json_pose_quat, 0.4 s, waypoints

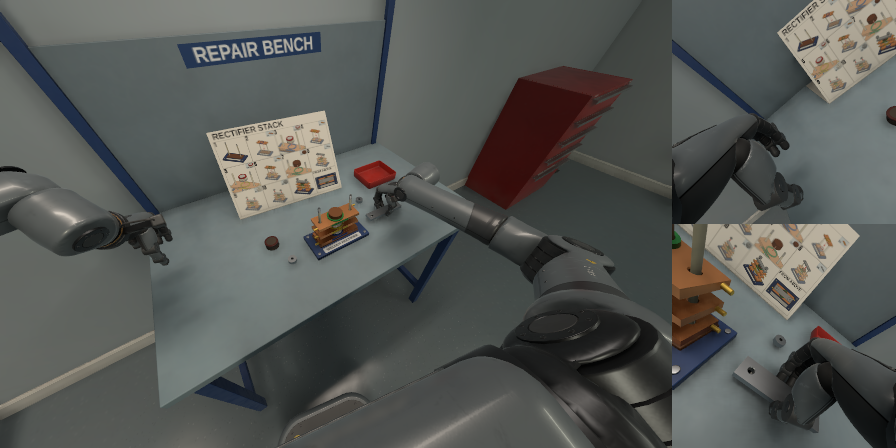R 636 -398 26, 0 1 -100, 98 20 0, 26, tips 16 22 123, 25 65 125, 6 65 124, -13 40 61. L 559 246 172, 1 -1 -100, -99 -13 -1, 53, tips 17 -11 123, 27 -81 125, 6 -81 124, -13 -40 66. Base. Head -20 47. Camera 125 -27 593, 64 -23 -73, -34 -94 0
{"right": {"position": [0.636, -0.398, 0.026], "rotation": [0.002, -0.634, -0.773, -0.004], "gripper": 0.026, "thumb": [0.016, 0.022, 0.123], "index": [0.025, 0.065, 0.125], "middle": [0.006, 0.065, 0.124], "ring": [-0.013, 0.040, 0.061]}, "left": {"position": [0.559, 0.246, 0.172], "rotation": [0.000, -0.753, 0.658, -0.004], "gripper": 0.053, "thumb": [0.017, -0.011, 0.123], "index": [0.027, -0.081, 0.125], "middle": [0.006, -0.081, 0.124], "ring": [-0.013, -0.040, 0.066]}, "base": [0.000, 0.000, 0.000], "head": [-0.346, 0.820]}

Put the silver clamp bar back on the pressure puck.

{"right": {"position": [0.636, -0.397, 0.054], "gripper": 0.012, "thumb": [0.018, 0.045, 0.118], "index": [0.024, 0.055, 0.122], "middle": [0.006, 0.056, 0.120], "ring": [-0.013, 0.041, 0.057]}, "left": {"thumb": [0.017, -0.011, 0.124], "index": [0.027, -0.082, 0.125], "middle": [0.006, -0.082, 0.124]}, "head": [-0.343, 0.820]}
